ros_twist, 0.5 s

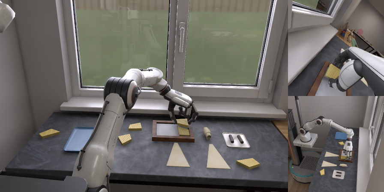R 769 -290 58, 1 -11 -99, 5 -99 11, 53, tips 21 28 177, 33 102 178, 9 103 178, -14 60 82, -31 58 74. Base. Camera -429 -220 696, 91 10 -39, 12 -99 1

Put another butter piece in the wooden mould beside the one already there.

twist: {linear: {x: -0.001, y: 0.000, z: -0.033}, angular: {x: 0.00, y: 0.00, z: 0.00}}
gripper: {position: 0.038}
thumb: {thumb_x: 0.000, thumb_y: 0.000, thumb_z: 0.000}
index: {index_x: 0.000, index_y: 0.000, index_z: 0.000}
middle: {middle_x: 0.000, middle_y: 0.000, middle_z: 0.000}
ring: {ring_x: 0.000, ring_y: 0.000, ring_z: 0.000}
little: {little_x: 0.000, little_y: 0.000, little_z: 0.000}
cmd_vel: {linear: {x: 0.000, y: 0.000}, angular: {z: 0.000}}
